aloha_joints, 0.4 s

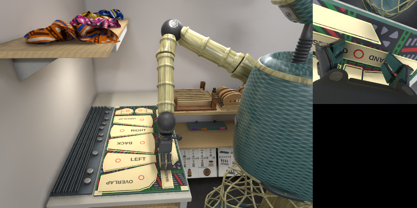R joints 116 10 47 125 -87 -45 86, 497 57 793, 0 0 -100, -31 95 0, 105. Torso joints 610. Base. Camera 374 756 1490, 21 -86 -47, -97 -24 1
[2.022, 0.169, 0.824, 2.182, -1.526, -0.793, 1.506, 0.93, 0.610, 0.000, 0.000, 0.000]

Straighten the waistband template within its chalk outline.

[2.054, 0.180, 0.841, 2.192, -1.482, -0.803, 1.481, 0.96, 0.609, 0.000, 0.000, -0.001]
